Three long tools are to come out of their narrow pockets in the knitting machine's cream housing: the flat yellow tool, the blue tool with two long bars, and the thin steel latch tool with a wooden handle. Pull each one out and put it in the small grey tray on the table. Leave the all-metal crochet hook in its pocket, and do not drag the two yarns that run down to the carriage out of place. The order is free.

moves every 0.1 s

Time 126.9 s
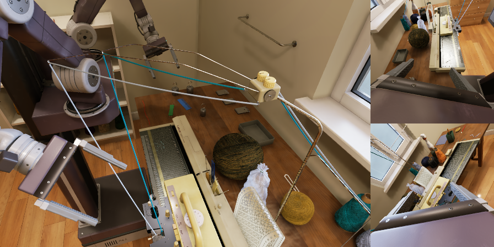C540 R464606320581557489460541418110e415523373 L482627493537563431408534481110e432528524

R500499501500500500460 L500500501
R499493501497496500460
R498482501491490500460
R498471501486483501460
R498464501482478502460
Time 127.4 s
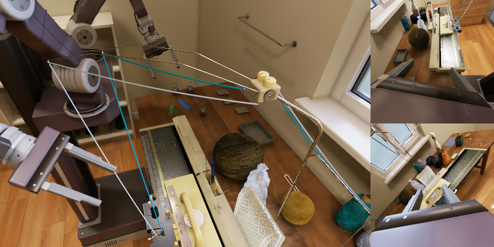C540 R463597320582557496476527407045e415522374 L482627493537563431408534481110e432528524

R498460501478476503463
R500458502476476505500
R502458503475476507500
R504460503475476508500
R505461504475477509500
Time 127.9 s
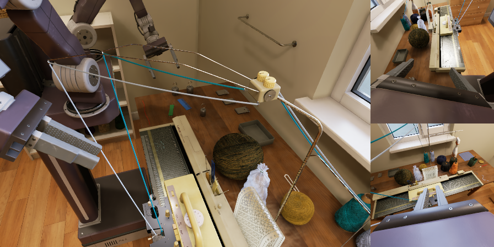C540 R464575320574568503520483403022e418519380 L482627493537563431408534481110e432528524

R507462505474478509500
R509464507474478510500
R510465508474479511500
R511466509474479511500
R513466510474479511500
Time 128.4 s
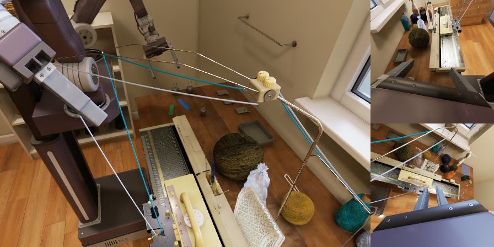C540 R469556324558581493561451437022e423515389 L482627493537563431408534481110e432528524

R515467511474479511500
R516468512475479511500
R518469515475479511500
R520469517475478511500
R521470519475477510500
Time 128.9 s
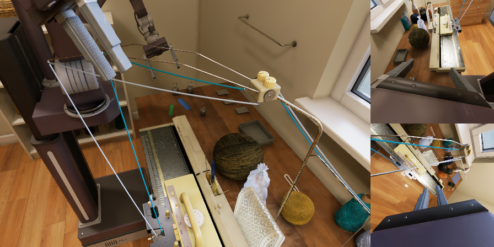C540 R479539331546585474587451493022e425513399 L482627493537563431408534481110e432528524

R521472521476476510500
R522474524477476510500
R524476526478475510500
R524479528478474510500
R524483530479474510500
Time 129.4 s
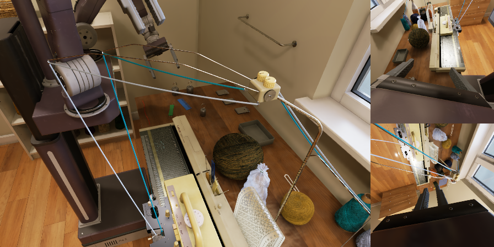C540 R492527345545579459584478550022e425512406 L482627493537563431408534481110e432528524

R524487532480474511500
R524490534480473512500
R524495536481472512500
R523501537483473513500
R522507537483473514500
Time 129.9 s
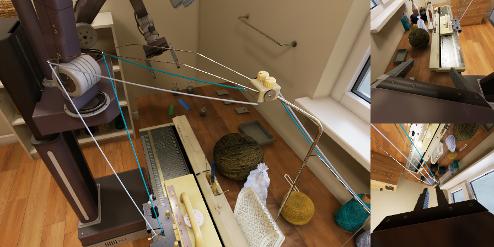C540 R505524364548575454549520585022e424512409 L482627493537563431408534481110e432528524

R521513537483473515500
R519519536484474517500
R517525534484475518500
R514528530485478517500
R511528525487482516500
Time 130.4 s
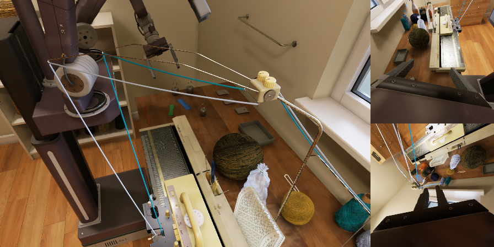C540 R515536382545576452497554584022e427512410 L482627493537563431408534481110e432528524

R506520516492488511500
R502509506497495505500
hold
R498499499501500500500
hold
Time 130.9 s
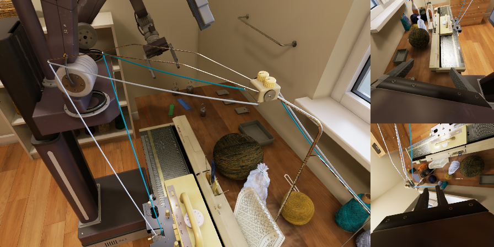C540 R516540384542577452486558580022e429513411 L482627493537563431408534481110e432528524

hold
R499501500 L499502500
R499508500e499508500 L499507500e500508500
R499516499e500517500 L499515500e499516500
R499522499e499522500 L500522500e501522500
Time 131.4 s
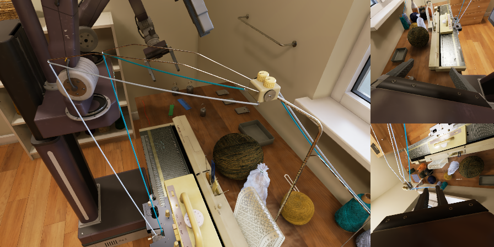C540 R516545384543577452487558581022e429516411 L482632493537563431408534481110e432532524

R499525500e498521500 L500525500e503524502
R499524500e498520500 L499524500e502523502
R499520500e499520500 L499521500e500521500
R499519500e500521500 L499519499e500520500
R499519500e500521500 L499519499e500520499
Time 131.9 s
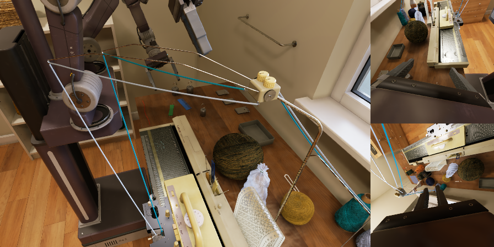C540 R516558384543577452487558581022e428527411 L482645493537563431408534481110e433544525

R499519500e500521500 L499519500e499520500
R499519500e500521500 L500519500e499520500
R499515500e502521500 L500515500e497518498
R499508500e503515500 L499507500e496511497
hold
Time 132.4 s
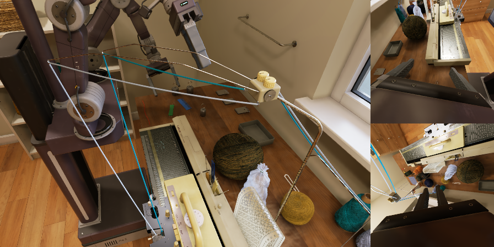C540 R516565385542577452487558581022e429538411 L482652493537563431408534481110e432553524

R499499499
hold
hold
R499518500497496501500
R500537501493491504500
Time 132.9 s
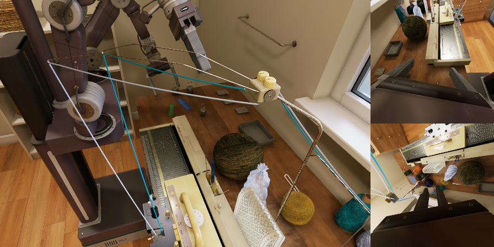C540 R516571384543576451483560578022e427537410 L482652493537563431408534481110e432553524

R501550505489484509500
R504556510486478514500
R506560513484476518500 L500500500
R507562513484476519500
R508563512484475517500
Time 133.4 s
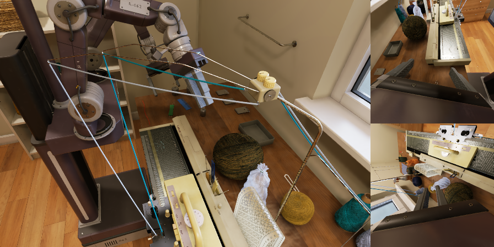C540 R520602390542574448438566543022e429538412 L482652493537563431408534481110e432553524

R508563511485474516500
R505562514485472515500
R503561517486472514500
R500558517484475516500
R499554513481480519500
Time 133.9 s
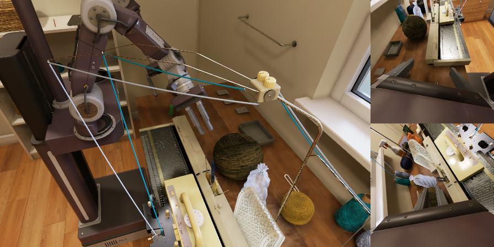C540 R522635398545571446412547489022e445542418 L482652493537563431408534481110e432553524

R499547507477487520500
R499539501474492519500
R497530496475497517500
R494523493477501514500
R494517490482502510500
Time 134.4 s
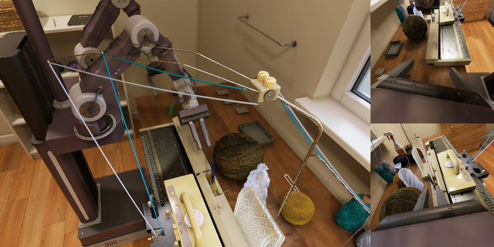C540 R521654397529554421405506469022e469561434 L482652493537563431408534481110e432553524

R496512489488502506500
R498507493
R499502497499500501500
R499499500500500500500
hold
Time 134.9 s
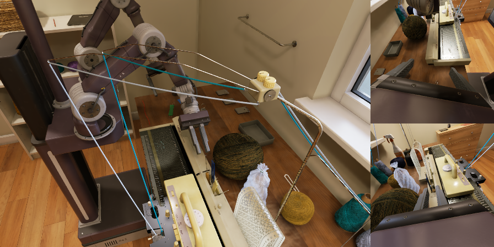C540 R520656394526549417404500471022e474568437 L482652493537563431408534481110e432553524

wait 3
R499499499
hold
R499499499
hold
hold
R500505494
R502511489
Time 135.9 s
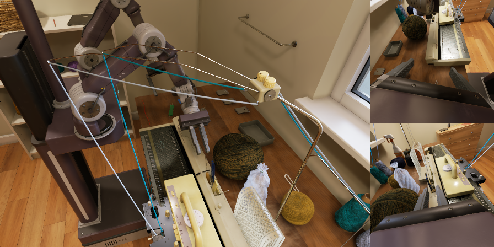C540 R520657394526549417404500471022e474568436 L482652493537563431408534481110e432553524

R504512485
R504511485
R503509485
R503507487
R502504492
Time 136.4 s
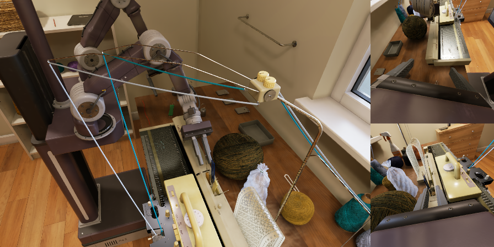C540 R523663386525549417404500471022e479572432 L482652493537563431408534481110e432553524

hold
hold
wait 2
R499499500500500500478
hold
hold
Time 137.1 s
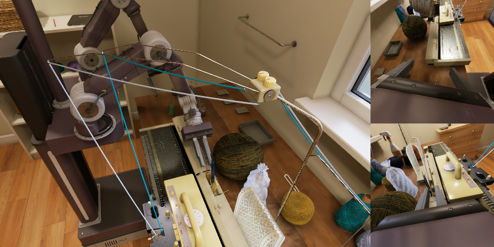C540 R523663385526549417404500471002e479573432 L482652493537563431408534481110e432553524

hold
hold
hold
R497489504
R496478509
R495471512
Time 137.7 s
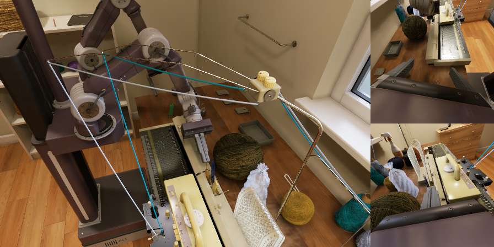C540 R522659387526549417404500471001e476569433 L482652493537563431408534481110e432553524

R495468513500500499500
R495465515503500497500
R497463516507501493500
R499464516514503485500
R500467517520505479500
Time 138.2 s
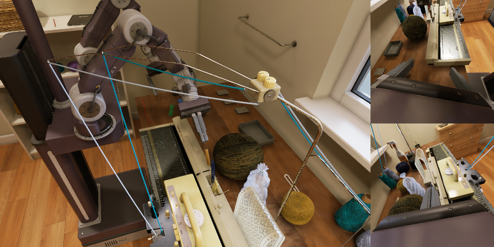C540 R521640396531555423405515473001e463554430 L482652493537563431408534481110e432553524

R502472517524507477500
R504478516524509477500
R506483517524510477500
R507486519525512478500
R510489520525514480500
